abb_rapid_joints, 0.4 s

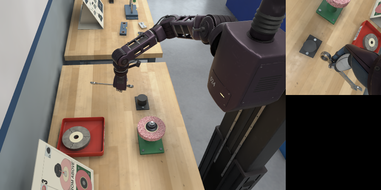R joints 7 66 -32 95 61 -71 -51, 329 -418 123, -21 -59 -78, 28 73 -62, 0, tips 11 33 104, 17 45 105, 2 46 105, -12 46 103, -23 40 92. Torso joints 927. Base. Camera 499 444 940, -21 -68 -71, -97 25 5
MoveAbsJ [7.5,66.0,-31.7,95.0,60.8,-71.3,-50.7], vmax, fine, tool0;
g_MoveTo 0.0;
Set_thumb [11.2,33.2,104.4];
Set_index [16.8,45.1,105.2];
Set_middle [1.8,45.9,105.5];
Set_ring [-11.8,46.1,103.2];
Set_little [-22.9,40.3,91.5];
Set_torso [926.5];
Set_base [0.0,0.0,0.0];

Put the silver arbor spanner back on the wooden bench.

MoveAbsJ [9.2,63.4,-31.7,87.5,60.7,-70.5,-39.3], vmax, fine, tool0;
Set_thumb [15.3,63.2,88.4];
Set_index [16.4,28.8,97.2];
Set_middle [3.8,34.9,100.5];
Set_ring [-10.4,39.7,100.4];
Set_little [-22.9,41.3,91.5];
Set_base [-0.2,0.0,0.0];
